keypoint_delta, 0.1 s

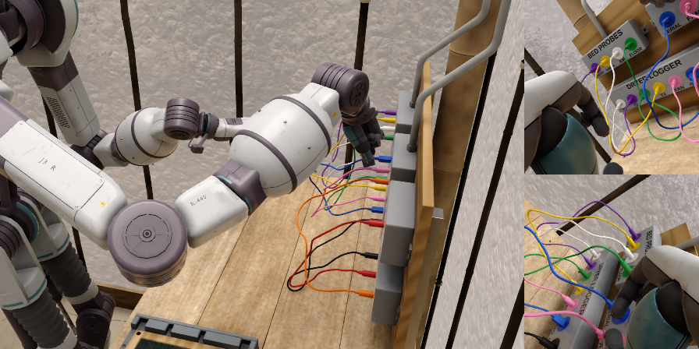R 247 577 1009, 40 91 -8, 29 -4 96, 6, tips 24 39 134, 26 77 136, 9 54 92. L 15 691 1197, 48 87 14, -84 50 -22, 21, tips 24 -29 133, 25 -88 135, 9 -54 93. Base. Camera 872, 0 52 85, 100 0 0

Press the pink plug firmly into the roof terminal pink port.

R501502500501499504498499496t500500500i500500500m500500500 L500500500497503499504498501t500500500i500500500m500500500 B500500500
